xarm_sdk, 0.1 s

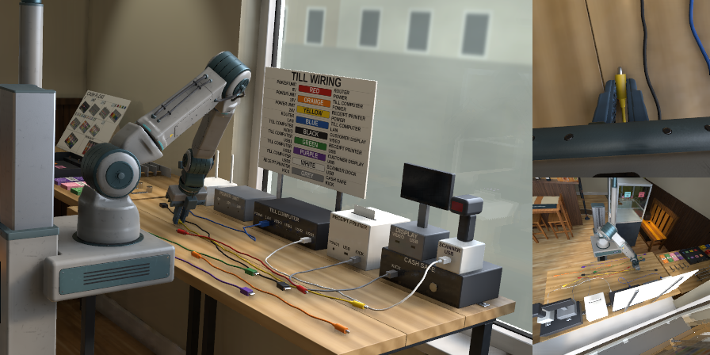R 449 320 835, 5 46 -89, 99 -11 0, 11. Base. Camera -694 -1531 1410, 61 77 -19, 79 -61 7
arm.set_servo_cartesian([449.3, 319.5, 835.3, -179.9, -27.5, 83.4])
arm.set_gripper_position(88)
base.move(0.0, 0.0, 0.0)

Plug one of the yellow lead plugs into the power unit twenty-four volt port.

arm.set_servo_cartesian([454.6, 318.2, 849.1, -179.4, -27.7, 80.6])
arm.set_gripper_position(0)
base.move(-0.1, 0.0, 0.0)
